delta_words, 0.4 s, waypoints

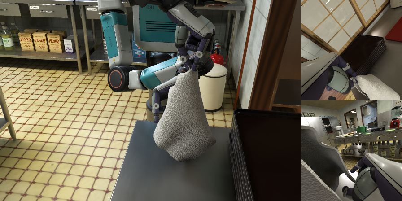R 44 423 617, 0 61 -79, -100 -6 -4, 22, tips 15 19 122, 15 76 123, 6 37 87, -9 32 79, -18 32 71. L 97 251 585, 0 100 0, -92 0 39, 0, tips 14 -39 122, 21 -55 121, 6 -34 79, -9 -30 71, -17 -31 63. Camera 1321, 0 51 86, 100 0 0

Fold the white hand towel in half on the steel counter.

R down 1 near 1 ccw 1t500500500i500500500m500500501r500500499l501500500 L right 0 tipaway 0 open 1t502496499i499503499m500500500r500500498l501500500
